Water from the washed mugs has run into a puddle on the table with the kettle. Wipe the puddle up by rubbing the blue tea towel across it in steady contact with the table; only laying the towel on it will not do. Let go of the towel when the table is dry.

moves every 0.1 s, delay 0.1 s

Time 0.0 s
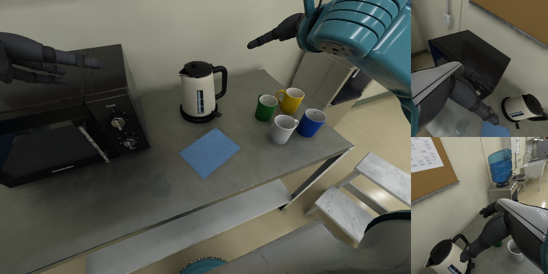C550 R539540359446553566578501563096t515488623i521606624m504606625e607550305 L443538320547557568588466467096t515512623i521394624m504394625e382522248

hold
L503501501500501501500t500496501i500505501m500506500
R500500500 L509504503501504501500m500510500
L518509506502508503500t500493501i500507501m500505500
L527515509503513505500i500504500m500499500
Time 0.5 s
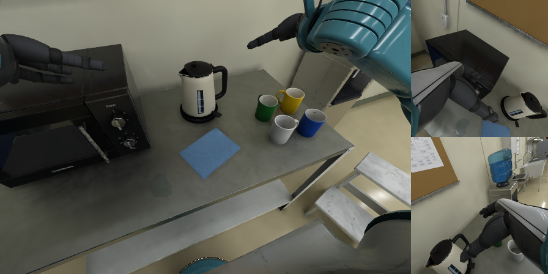C550 R539540358446553566578501563096t515488623i521606624m504606625e607550305 L446539320549557566587467464092t515508624i521400625m504401625e382522249

L533520511503517506500t500489502i500506501m500502500
L534524512503518506500t500498500i500501500
L533527512504518506500t500493501i500504501
L532530512504518506500t500485501i500510501m500505501
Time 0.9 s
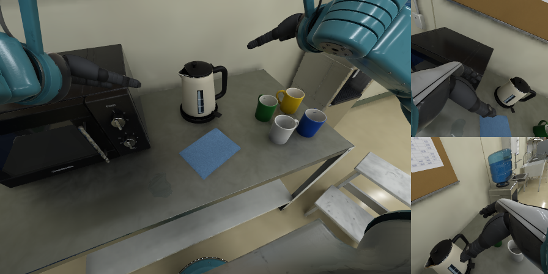C550 R539540358446553566578501563096t515488623i521606624m504606625e607550305 L460548325558559556579477443081t515500625i521405626m504403625e386526255

L531532511504519507500t500499500i500501500m500502500
L529534510504519507500t500496500i500502500m500504500
L528535510504518506500t500511498i500493498m500498499
L527536510503518506500i500495499e509517510
